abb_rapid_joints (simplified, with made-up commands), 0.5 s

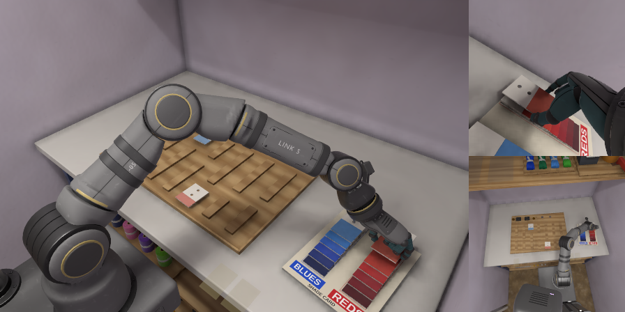R joints 4 52 -45 83 9 27 68, 502 -378 58, 26 -4 -96, -12 -99 1, 32, tips 13 8 104, 12 69 105, 6 37 53. Torso joints 514. Base. Camera -24 -442 651, 58 53 -62, 65 -76 -4
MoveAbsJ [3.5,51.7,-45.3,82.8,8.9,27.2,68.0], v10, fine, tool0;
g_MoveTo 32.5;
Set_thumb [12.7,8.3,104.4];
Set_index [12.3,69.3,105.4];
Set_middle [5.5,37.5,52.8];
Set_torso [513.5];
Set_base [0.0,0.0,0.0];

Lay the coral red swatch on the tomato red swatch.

MoveAbsJ [3.7,52.1,-45.1,82.7,9.0,26.9,68.1], v10, fine, tool0;
g_MoveTo 17.1;
Set_thumb [13.5,24.5,102.5];
Set_index [13.7,53.5,103.4];
Set_middle [5.6,37.5,52.7];
Set_base [0.0,0.1,0.0];
